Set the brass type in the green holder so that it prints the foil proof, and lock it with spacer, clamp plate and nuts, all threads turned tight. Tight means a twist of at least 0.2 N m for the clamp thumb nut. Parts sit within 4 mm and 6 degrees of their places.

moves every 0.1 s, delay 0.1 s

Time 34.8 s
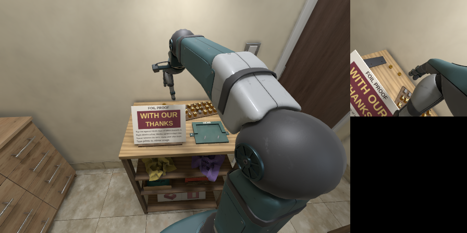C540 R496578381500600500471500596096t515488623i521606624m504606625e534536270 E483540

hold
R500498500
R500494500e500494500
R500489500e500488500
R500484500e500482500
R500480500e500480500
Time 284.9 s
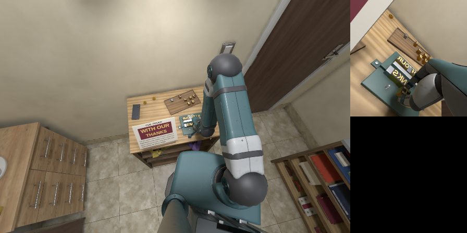C564 R536723335504600497481503598004t515533624i516559625m506545563e540583327 E514563

R501512499500499499500
R500506500501493495500
R499503500502486491500
R497502499504480488500
R497502498506478486500
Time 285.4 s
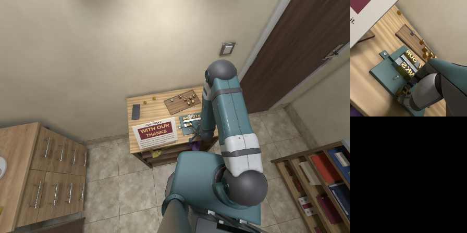C564 R537728334511599499472504596004t516533624i516559625m506545563e540589329 E514563

R498503497507477486500
R498503497508477486500
R498503497509479486500
R499503497509482488500
R499503498509485490500
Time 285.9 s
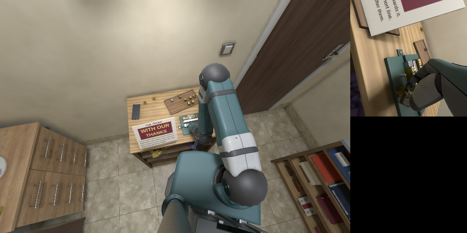C564 R537729333532592521437503578004t516533624i516559625m506545563e536594330 E514563

R500503498508489492500
R500502499505494495500
hold
hold
R500501500500500500500t500506498i501494498
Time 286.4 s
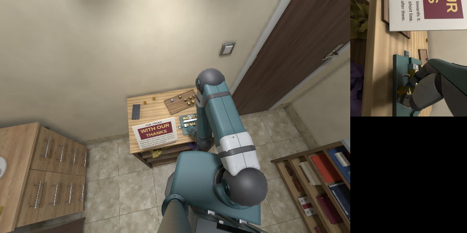C564 R537729333537585537426504567004t516533624i516559625m506545563e534599330 E514563

R500500500t500502499i500498499
Rt500499500i500501500
R500499500499501501500t500497500i500503500
R501498501496506504500t500495500i500505500
R501497503492513509500t500490500i500511500m500498503
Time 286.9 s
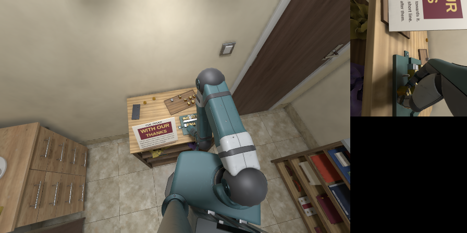C564 R537729333537586535426504568008t516530624i516561625m506545563e534599330 E514563

R502496503489519514500t500493500i500509500m500499507
R502496503488524516500m500500506
R502496503489527517500m500500506
R503496503491528518500m500500505
R503497502494529518500
